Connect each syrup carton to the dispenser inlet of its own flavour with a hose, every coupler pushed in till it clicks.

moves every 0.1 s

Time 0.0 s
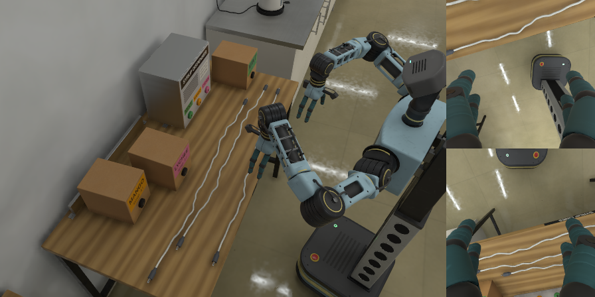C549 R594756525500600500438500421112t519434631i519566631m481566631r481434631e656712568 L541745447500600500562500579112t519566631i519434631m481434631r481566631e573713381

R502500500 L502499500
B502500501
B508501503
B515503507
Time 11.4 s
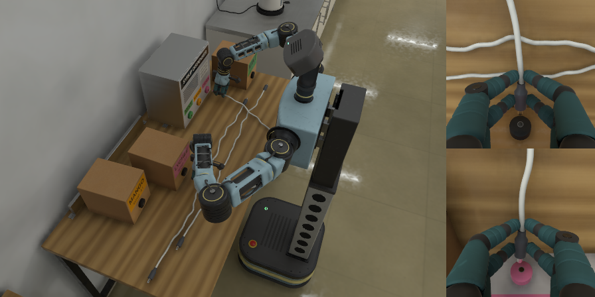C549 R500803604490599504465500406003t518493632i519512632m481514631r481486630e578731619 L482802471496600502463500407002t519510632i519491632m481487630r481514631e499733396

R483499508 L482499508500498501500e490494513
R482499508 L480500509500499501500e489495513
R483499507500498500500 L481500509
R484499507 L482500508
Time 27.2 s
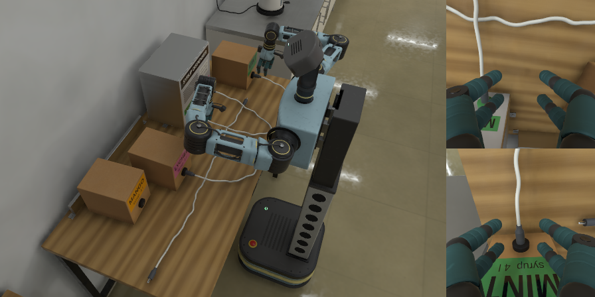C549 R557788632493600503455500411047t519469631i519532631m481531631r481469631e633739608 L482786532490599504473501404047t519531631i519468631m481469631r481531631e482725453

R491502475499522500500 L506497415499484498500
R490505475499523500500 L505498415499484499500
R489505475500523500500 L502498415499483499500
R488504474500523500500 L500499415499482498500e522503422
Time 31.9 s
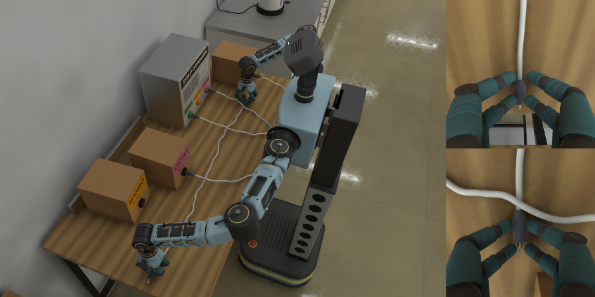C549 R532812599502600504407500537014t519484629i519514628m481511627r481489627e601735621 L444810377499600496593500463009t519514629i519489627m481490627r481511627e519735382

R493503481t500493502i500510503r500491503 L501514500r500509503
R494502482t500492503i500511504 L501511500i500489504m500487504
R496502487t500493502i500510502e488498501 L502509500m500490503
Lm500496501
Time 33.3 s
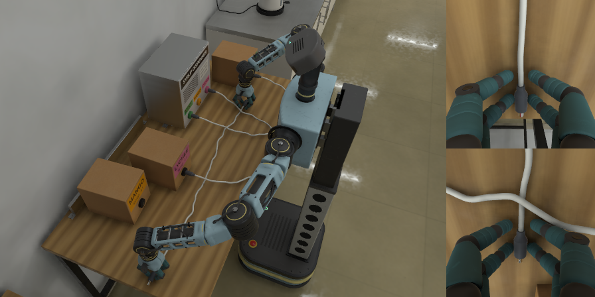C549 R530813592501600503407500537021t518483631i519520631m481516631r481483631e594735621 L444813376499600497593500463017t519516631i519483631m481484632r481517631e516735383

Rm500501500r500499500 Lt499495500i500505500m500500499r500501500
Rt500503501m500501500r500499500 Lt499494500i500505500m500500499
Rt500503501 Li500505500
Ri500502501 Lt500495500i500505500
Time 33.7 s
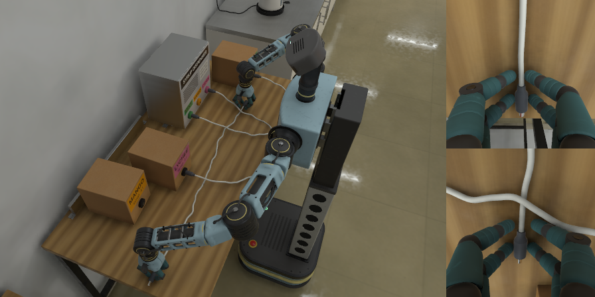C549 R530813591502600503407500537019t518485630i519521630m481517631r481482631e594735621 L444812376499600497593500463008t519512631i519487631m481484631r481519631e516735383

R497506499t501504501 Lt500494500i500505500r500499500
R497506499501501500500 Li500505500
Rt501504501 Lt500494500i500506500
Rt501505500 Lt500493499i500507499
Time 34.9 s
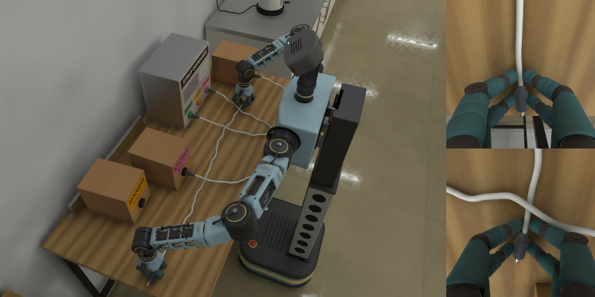C549 R529810592502600504407501538004t518496630i519516630m481515631r481484630e595734621 L443811376499600497593499463003t519509632i519490632m481488630r481515630e517735382

R507448506509500497500t500524483i500463476m500459471r500540473 L506463518500512501500
R508441507514500494500i500464477 L507467530500519501500
R508442507517500492500e483481499 L506476537500524500500
R506447506518500492500 L505485538500524500500
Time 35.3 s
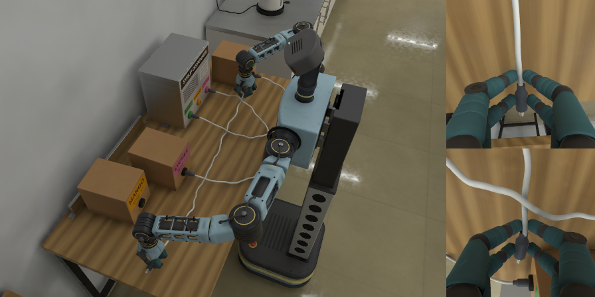C549 R531793594507599516407500537003t518496629i519515629m481515631r481486630e594730621 L444800383497600497585501448003t519509632i519490632m481488630r481515630e521734380

R505457505515500493500 L505491532500520499500
R504467504512500495500 L504494524500515500500
R504480503507500496500 L504496515500509500500
R503490502
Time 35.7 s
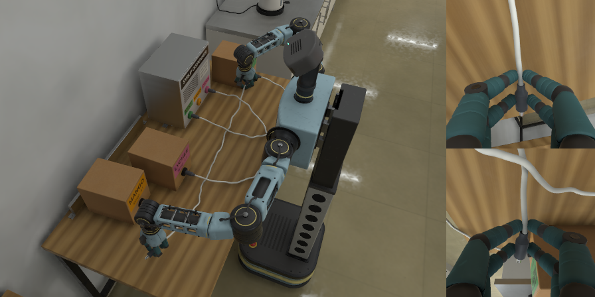C549 R532781595512595530407500537003t518496629i519515629m481515631r481486630e590726621 L445798392497600497574500433003t519509632i519490632m481488630r481515630e522734380

hold
hold
hold
hold
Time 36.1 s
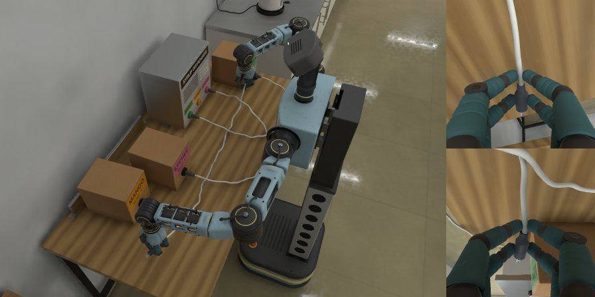C549 R532780596514594531407501537003t518496629i519515629m481515631r481486630e589726621 L445798392497600497573500432003t519509632i519490632m481488630r481515630e522734380

R498500498499496500500 L502499503500503500500
R493501496499491500500 L503500507500506500500
R487501494497482499500 L504500513500511500500
R481502491496475499500 L504501518500515500500
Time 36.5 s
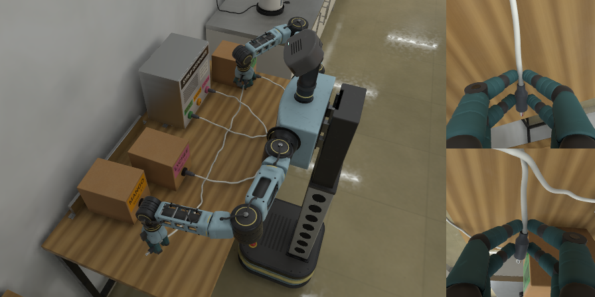C549 R530781594511595531404503526002t518496629i519515629m481515631r481486630e587725620 L446798395497600497568500427003t519509632i519490632m481488630r481515630e522734380

R477502489495469498500 L505501524500520500500
R474503487495465498500 L506502528501523500500
R472503486495463498500e484496498 L507502531501526500500
R471503486494461498500e484496497 L507502533501527500500
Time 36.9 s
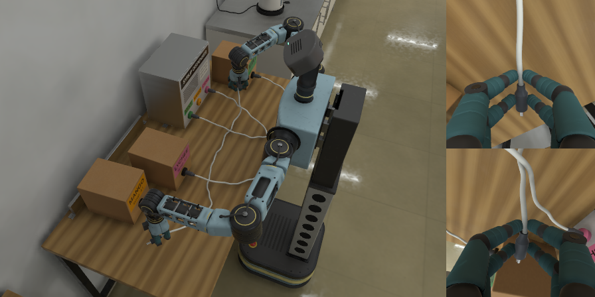C549 R521782590502596528401506489002t518496629i519515629m481515631r481486630e582725620 L447799404496600498547500412003t519509632i519490632m481488630r481515630e522734380

R471503486494461498500e485496497 L508502534500528500500
R471503486494461498500 L508502534500528501500
R472504487494461498500 L508502534500529501500
R472506487494461498500 L507502534500529500500
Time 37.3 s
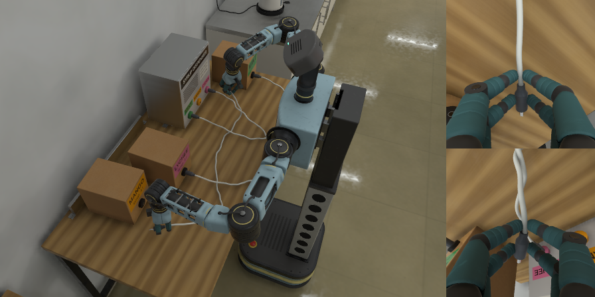C549 R511783586495598521415507448002t518496629i519515629m481515631r481486630e577724619 L449799414495600499518500402003t519509632i519490632m481488630r481515630e520734381

R473511488494461498500 L507502534500529500500
R475517488494462498500 L507502534500528500500
R477525490494462498500 L506502533501527500500
R478531491494462499500e487510497 L504503533501526500500
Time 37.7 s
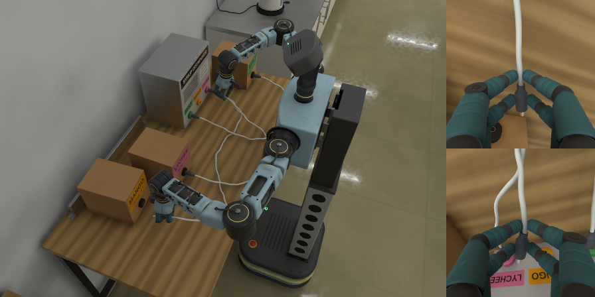C549 R503789582491599511444504417002t518496629i519515629m481515631r481486630e572726617 L451800425495600501487500401003t519509632i519490632m481488630r481515630e517734382

R478536493495464499500 L497504530501523500500
R478538496495467499500 L489505527500518500500
R478533500497476499500 L485505519500511500500
R480524503498486500500 L485503513
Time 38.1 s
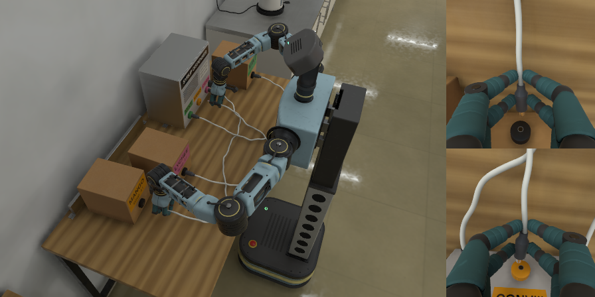C549 R495800580490599503475501403002t518496629i519515629m481515631r481486630e567730616 L447802433496600502468500405003t519509632i519490632m481488630r481515630e511734386

R486514504 L490501506
L495500503
R499502501500499501500 Le497494502
Le498494501
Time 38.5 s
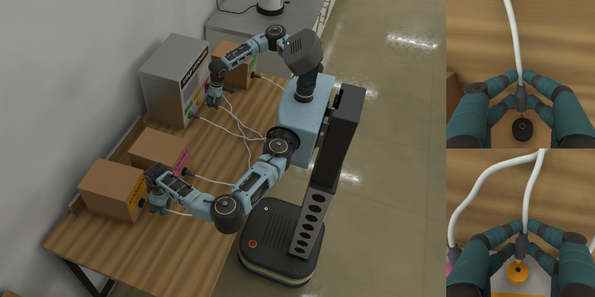C549 R492803581490599503478500402002t518496629i519515629m481515631r481486630e564731615 L445803434496600502467500406003t519509632i519490632m481488630r481515630e508734388

hold
hold
hold
hold
R494499502 L494499502
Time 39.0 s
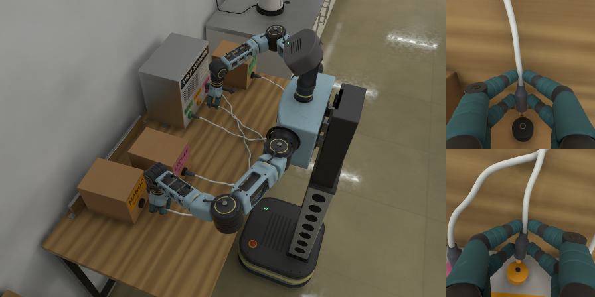C549 R492803581489599503478500402002t518496629i519515629m481515631r481486630e564732615 L445803434495600502467500405003t519509632i519490632m481488630r481515630e508734388

R487500505500501500500 L486499504
R482500506 L481499506
R481501507 L479499507
R482500507 L481499507
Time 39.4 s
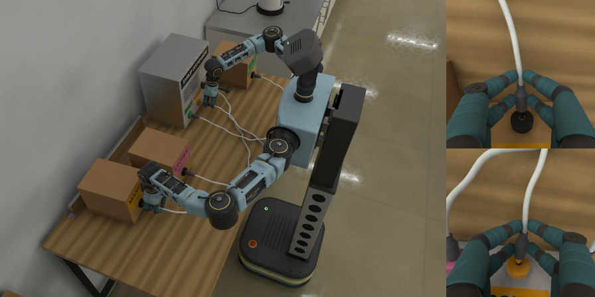C549 R486803583490599503478500403002t518496629i519515629m481515631r481486630e561732613 L439803436496600502467500405003t519509632i519490632m481488630r481515630e504734391

R484499507 L482499507
R485499507 L483499507
R484499508 L483499507
R486500507 L486500506
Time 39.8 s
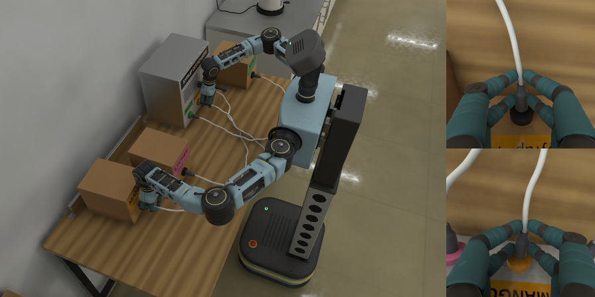C549 R484803584490600502478500402002t518496629i519515629m481515631r481487630e557733611 L436802437496600502467500405003t519509632i519490632m481488630r481515630e500734395

R488500506 L488500505
hold
hold
hold
hold
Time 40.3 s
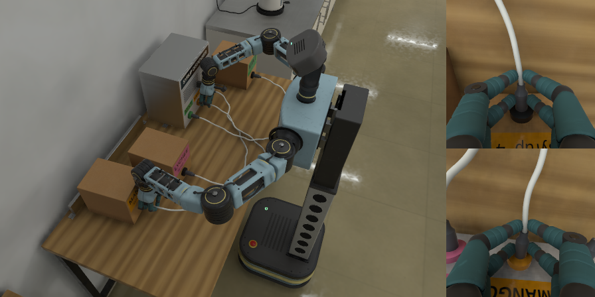C549 R483803584490600503478500403002t518496629i519515629m481515631r481487630e556733610 L435802437496600502467500405003t519509632i519490632m481488630r481515630e499734397

R498500503t500519487i500468481m500463476r500534478 L499500502t500472482i500539471m500534477r500464477
R503499502t500501497i500486494m500482491r500515492 L504499501t500491493i500518488m500515491r500483491
R504499501t500479501i500509501m500508499r500490500 L505499501t500515499i500488498m500489500r500508500
Rt500472502i500518502m500518500r500481501 L505499501t500524499i500477499m500480501r500518501
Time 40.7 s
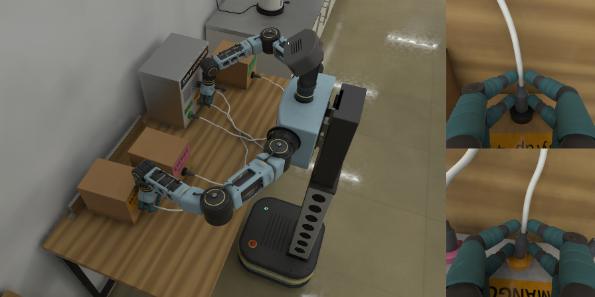C549 R483803584490599503478500403014t518487629i519517629m481518630r481483630e558733611 L435802437496600502467500405010t519514631i519488630m481485630r481518630e500734395

R503499502t500472502i500522502m500520500r500479501 Lt500526500i500473500m500477501r500520501
R504497501t500485501i500516501r500484501 L505496500t500515500i500482501m500484501
R505488499500500500500t500495500i500506500m500506500r500494500 L505488498t500504500i500493500m500493500r500506500
R507477497m500501500 L506479498m500499500
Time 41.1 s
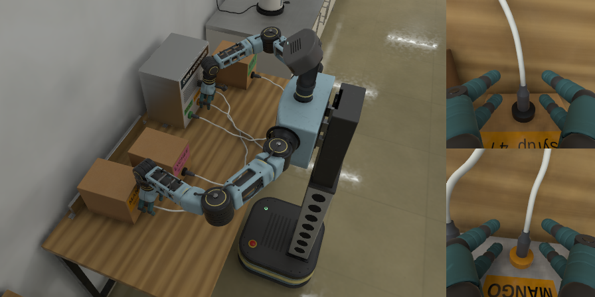C549 R483801584490599503478500403052t518466631i519534631m481534631r481466631e559732612 L436801437495600502467500406051t519534631i519467631m481466631r481535631e501734394

R516462494500503500500t500501500i500499500e511482505 L512466496500501500500r500499500
R526452491500507501500 L520455493500503501500
R533451488501517503500 L530451489502513504500r500499500
R536456486502527504500 L537454486504522506500
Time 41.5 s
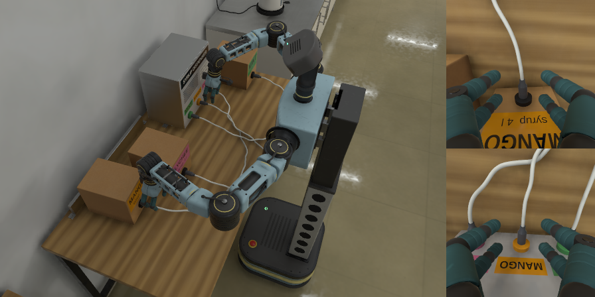C549 R491787582488599504468500405051t518467631i519534631m481534631r481466631e564727614 L442788435493600503461500408051t519533631i519467631m481466631r481534631e507732389

R535464487503534505500 L538462485505528508500
R531470488503535505500 L535469486505529508500
R524477491502530504500 L527477489504525507500
R518484493502522503500 L520483492503519505500
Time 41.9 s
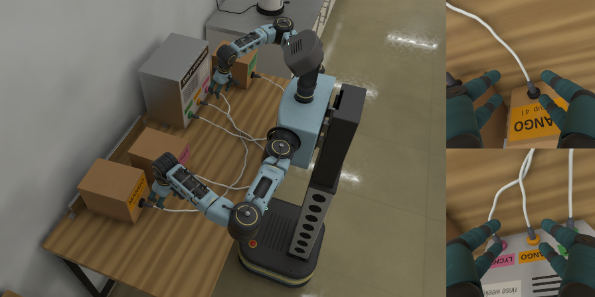C549 R500778578485598512437500423051t518467631i519534631m481534631r481466631e570723616 L452778431486598512436500423050t519533631i519467631m481466631r481534631e520733381

R511491496501514502500 L512490495
L507495498501506501500
R503498500500503500500
R502499500
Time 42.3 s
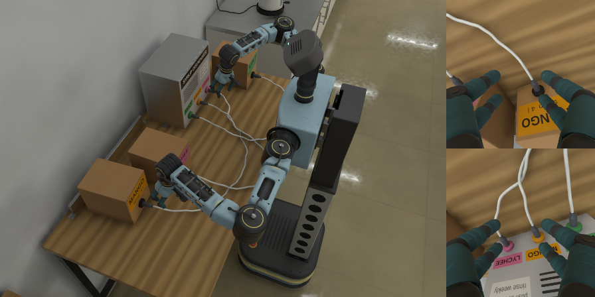C549 R502776577485598514430500429051t518467631i519534631m481534631r481466631e571722616 L454776430486598514430500428050t519533631i519467631m481466631r481534631e524733379

hold
hold
hold
hold
